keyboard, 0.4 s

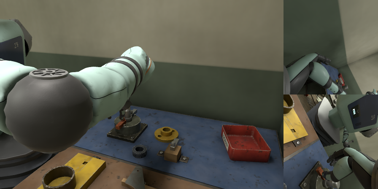R -86 297 581, 15 94 31, -91 0 42, 26, tips 13 20 104, 20 58 105, 5 59 105. L -297 290 846, 68 -31 -67, -73 -24 -63, 81, tips 13 10 103, 18 -89 104, 3 -90 105. Camera 394, -1 37 93, 100 3 0

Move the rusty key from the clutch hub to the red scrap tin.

R> f5 w2
